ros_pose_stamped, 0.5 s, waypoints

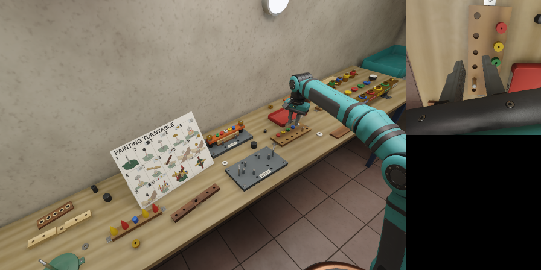R 678 385 137, 0 0 -100, 40 91 0, 26. Base. Camera -304 449 840, 70 33 -64, 35 -93 -11
pose: {position: {x: 0.6783, y: 0.3852, z: 0.1367}, orientation: {x: -0.207, y: -0.978, z: 0.000, w: 0.002}}
gripper: {position: 0.0256}
base: {forward: 0.0000, left: 0.0000, turn_left: 0.000}

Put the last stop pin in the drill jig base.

pose: {position: {x: 0.7632, y: 0.3246, z: 0.0995}, orientation: {x: -0.207, y: -0.978, z: 0.001, w: -0.001}}
